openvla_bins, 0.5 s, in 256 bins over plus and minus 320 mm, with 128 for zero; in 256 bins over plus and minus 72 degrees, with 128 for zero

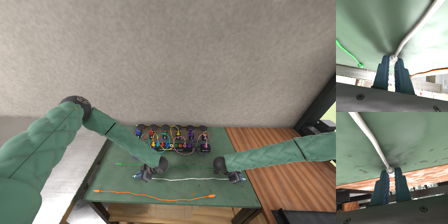R 451 411 791, 74 56 37, 2 -58 81, 11. L -193 403 806, -74 51 43, -7 58 -81, 11. Base. Camera 812, 0 -81 -58

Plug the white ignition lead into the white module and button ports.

124 120 120 128 128 128 0 130 120 120 128 128 128 0 128 128 128
